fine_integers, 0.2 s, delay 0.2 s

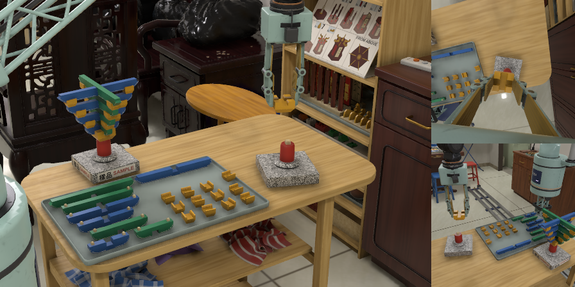R 957 384 246, -1 0 -100, 94 -35 -1, 55. Base. Camera -79 -1015 923, 46 78 -43, 86 -51 -1
95724,38378,24565,-25740,-17875,182,5503,0,0,0

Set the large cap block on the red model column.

97423,37915,23133,-25819,-17852,38,4533,3,0,0
